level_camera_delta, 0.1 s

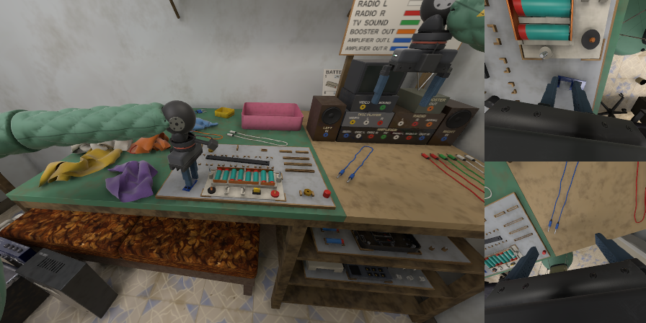R 436 145 501, 0 100 0, 98 0 -21, 110. L -166 382 447, 0 100 0, -29 0 -96, 28. Base. Camera 1232, 0 57 82, 100 0 0

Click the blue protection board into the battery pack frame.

R500500500 L500500500501500500472 B500500500
